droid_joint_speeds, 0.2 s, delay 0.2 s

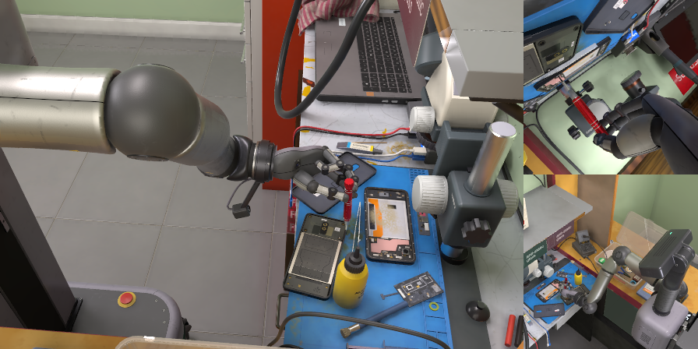R joints 97 5 40 100 4 92 -132, 566 -18 122, 76 -65 -2, 64 76 -5, 6, tips 14 30 104, 20 49 106, 5 47 105, -9 36 46. Torso joints 744. Camera 487 -531 654, -6 71 -70, 100 9 0

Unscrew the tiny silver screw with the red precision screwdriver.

[-0.35, -0.49, 0.24, -1.22, 0.55, 0.30, -0.29, 1.00, 0.000, 0.000, 0.000, 0.000, 0.000, 0.000, 0.000, 0.000, 0.000, 0.000, 0.000, 0.000, 0.000]
